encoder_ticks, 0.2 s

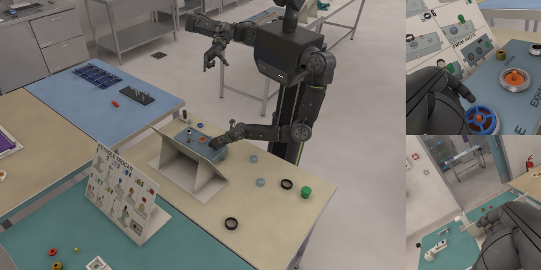R joints 99 56 -79 143 50 -66 147, 440 -43 582, 28 85 -45, 92 -37 -11, 61, tips 13 -11 103, 13 89 104, 5 37 63, -9 34 59, -18 33 53. L joints 13 12 -58 85 13 -36 51, 394 -99 76, -15 -48 -86, -96 29 0, 32, tips 12 -9 105, 12 -69 105, 6 -37 62, -8 -34 55, -18 -33 50. Torso joints 923. Base. Camera 1136 841 1154, -44 -63 -64, -81 59 -2
3174,2682,1152,3679,2616,1299,3723,61,13,-11,103,13,89,104,5,37,63,-9,34,59,-18,33,53,2201,2189,1387,3017,2199,1637,2624,32,12,-9,105,12,-69,105,6,-37,62,-8,-34,55,-18,-33,50,923,0,0,2048

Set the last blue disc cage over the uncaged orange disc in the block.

3168,2690,1151,3669,2610,1319,3706,56,13,-6,104,13,84,105,6,37,63,-9,34,55,-18,33,50,2200,2193,1389,3033,2199,1625,2626,32,12,-9,105,12,-69,105,6,-37,62,-8,-34,55,-18,-33,50,923,0,0,2048
